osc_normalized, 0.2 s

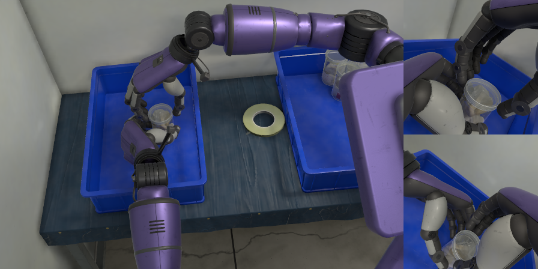R 956 -136 901, 0 1 -100, 69 72 1, 80, tips 26 28 217, 37 135 219, 7 135 219, -22 136 213, -48 140 192. L 960 -139 827, 17 -82 -54, -98 -21 0, 67, tips 27 -33 218, 37 -126 219, 7 -128 219, -22 -122 212, -48 -125 191. Camera 157 472 2017, 44 -44 -78, -76 -65 -6

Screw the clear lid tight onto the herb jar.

[0.002, 0.002, -0.022, 0.000, 0.000, 0.000, 0.10, 0.000, -0.055, 0.001, 0.000, 0.051, 0.001, 0.000, 0.051, 0.002, 0.000, 0.013, 0.001, 0.000, 0.000, 0.000, 0.000, 0.000, 0.000, 0.000, 0.000, 0.000, 0.38, 0.000, 0.000, 0.000, 0.000, 0.000, 0.000, 0.000, 0.000, 0.000, 0.000, 0.000, 0.000, 0.000, 0.000, 0.000]
